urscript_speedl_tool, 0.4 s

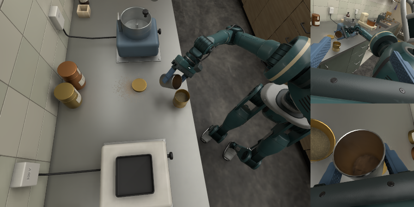R 103 659 385, -58 63 -51, -73 -68 -1, 66. L 611 343 -16, -60 7 80, 79 -8 60, 110. Camera 771, 5 92 39, 100 -5 0

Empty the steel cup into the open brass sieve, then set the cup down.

speedl(in_tool([0.012, 0.001, 0.003, 0.09, 0.02, -0.32]), a=5) # right
rq_move(125) # right
speedl(in_tool([0.000, 0.000, 0.000, 0.00, 0.00, 0.00]), a=5) # left
rq_move(0) # left
